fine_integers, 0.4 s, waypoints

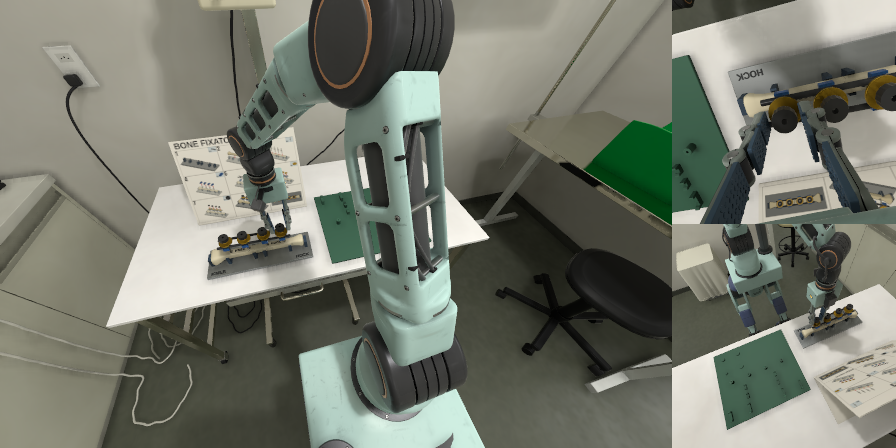R 461 171 900, 1 -2 -100, -3 100 -2, 36. Base. Camera -6 115 1422, 62 -16 -76, -26 -97 0
46116,17114,89960,-471,31354,-342,3596,0,0,0

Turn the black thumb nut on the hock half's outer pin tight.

46200,17094,89940,-3307,31218,-345,2499,-2,-2,0
